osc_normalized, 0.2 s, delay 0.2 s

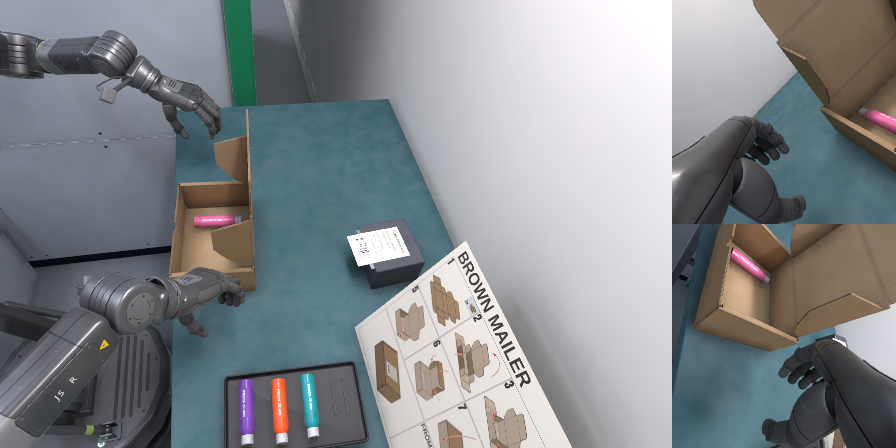R 476 -198 959, 24 -18 -95, 56 83 -1, 52, tips 15 13 125, 21 80 126, 4 81 126, -12 80 122, -27 82 110. L 467 243 989, 24 -8 -97, -92 30 -25, 52, tips 15 -13 124, 21 -80 125, 3 -81 125, -12 -81 122, -27 -83 109. Base. Camera 549 -560 1671, 20 58 -79, 97 -21 9

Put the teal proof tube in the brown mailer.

[0.257, -0.181, -0.053, -0.043, 0.038, -0.302, -0.10, 0.000, 0.000, 0.000, 0.000, 0.000, 0.000, 0.000, 0.000, 0.000, 0.000, 0.000, 0.000, 0.000, 0.000, 0.000, 0.004, 0.001, -0.002, 0.000, 0.000, 0.000, -0.09, 0.000, 0.000, 0.000, 0.000, 0.000, 0.000, 0.000, 0.000, 0.000, 0.000, 0.000, 0.000, 0.000, 0.000, 0.000, 0.000, 0.000, 0.000]
